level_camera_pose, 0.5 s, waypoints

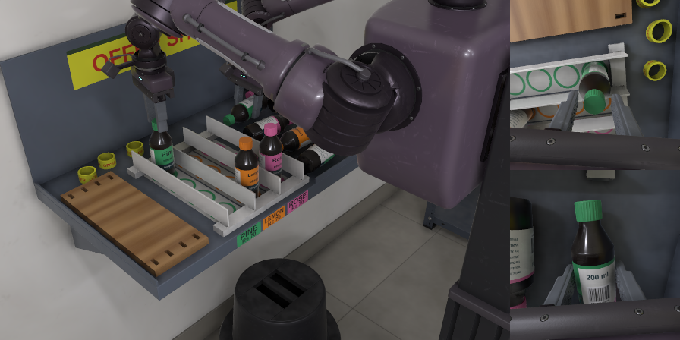R -34 708 1345, -10 99 8, -77 -13 62, 48. L -223 603 1095, 0 100 -1, -53 1 85, 42. Base. Camera 743, -1 56 83, 100 2 0
R491677586490599508423487562048 L444651524500600499447501585042 B500500500

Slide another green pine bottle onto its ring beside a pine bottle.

R491659585468594495430480568041 L452626526499600500458500591042
